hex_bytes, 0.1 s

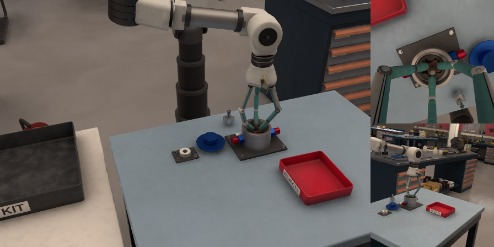R 190 661 949, 0 100 0, -84 0 54, 22, tips 0 -15 199, 15 9 199, -17 9 199. Camera 730, -2 56 83, 100 4 0

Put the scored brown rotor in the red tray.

7FF800807800800800E9B8008118007F47F880080C7F8800
